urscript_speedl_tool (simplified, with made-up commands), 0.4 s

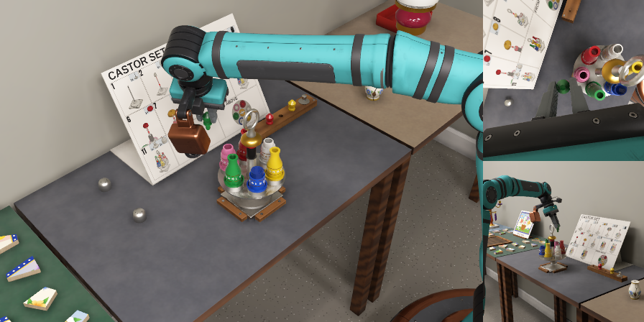R -91 773 1032, 9 93 37, 97 0 -25, 20. Camera 1009, -1 66 75, 100 2 0

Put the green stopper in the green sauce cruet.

speedl(in_tool([-0.104, 0.149, -0.002, 0.00, 0.00, 0.00]), a=5)
rq_move(255)
